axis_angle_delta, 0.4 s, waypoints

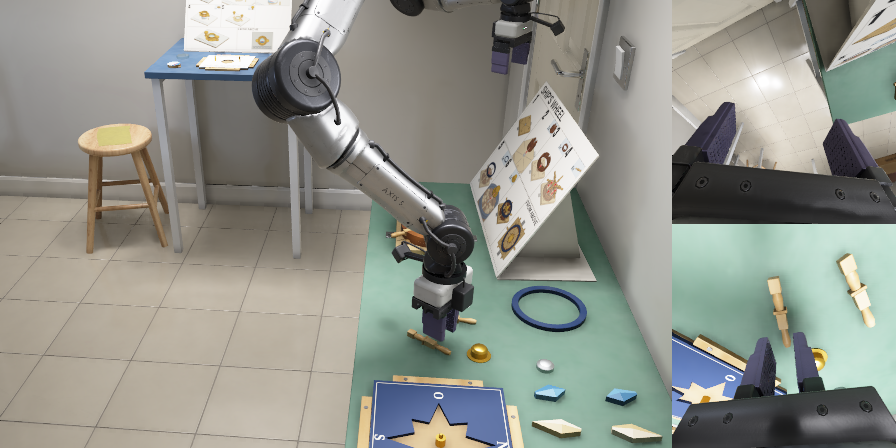R 128 -497 51, 0 0 -100, 61 79 0, 22. L 319 240 279, 0 -1 -100, -56 -83 1, 94. Base. Camera 28 -1455 770, -6 87 -49, 100 7 0

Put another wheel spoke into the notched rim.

right position: 1.2 -0.9 -3.4; rotation: -0.01 -0.31 -0.95 0.1; gripper: 2.8
left position: 0.1 0.0 0.0
base: 0.0 0.0 0.0
